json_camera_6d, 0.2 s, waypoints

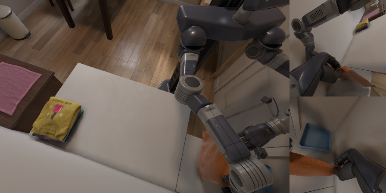R 320 337 525, -16 31 94, 66 74 -13, 4, tips 19 39 122, 21 57 124, 4 60 125, -12 55 121, -27 57 109. L 395 188 598, -35 50 79, 84 -21 50, 4, tips 16 -41 122, 21 -59 126, 4 -61 126, -13 -56 122, -27 -56 109. Base. Camera 1615, 7 -41 -91
{"right": {"position": [0.320, 0.337, 0.525], "rotation": [0.737, -0.595, 0.322, 0.657, 0.743, -0.132], "gripper": 0.004, "thumb": [0.019, 0.039, 0.122], "index": [0.021, 0.057, 0.124], "middle": [0.004, 0.060, 0.125], "ring": [-0.012, 0.055, 0.121], "little": [-0.027, 0.057, 0.109]}, "left": {"position": [0.395, 0.188, 0.598], "rotation": [-0.417, -0.841, 0.344, 0.839, -0.210, 0.503], "gripper": 0.004, "thumb": [0.016, -0.041, 0.122], "index": [0.021, -0.059, 0.126], "middle": [0.004, -0.061, 0.126], "ring": [-0.013, -0.056, 0.122], "little": [-0.027, -0.056, 0.109]}, "base": [0.000, 0.000, 0.000]}

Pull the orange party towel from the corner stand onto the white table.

{"right": {"position": [0.319, 0.336, 0.520], "rotation": [0.737, -0.594, 0.323, 0.657, 0.743, -0.132], "gripper": 0.000, "thumb": [0.017, 0.047, 0.119], "index": [0.021, 0.053, 0.123], "middle": [0.004, 0.057, 0.124], "ring": [-0.012, 0.055, 0.121], "little": [-0.027, 0.058, 0.109]}, "left": {"position": [0.396, 0.186, 0.593], "rotation": [-0.416, -0.842, 0.344, 0.839, -0.210, 0.501], "gripper": 0.000, "thumb": [0.016, -0.049, 0.119], "index": [0.021, -0.052, 0.123], "middle": [0.005, -0.056, 0.124], "ring": [-0.013, -0.054, 0.121], "little": [-0.027, -0.056, 0.109]}, "base": [0.000, 0.000, 0.000]}
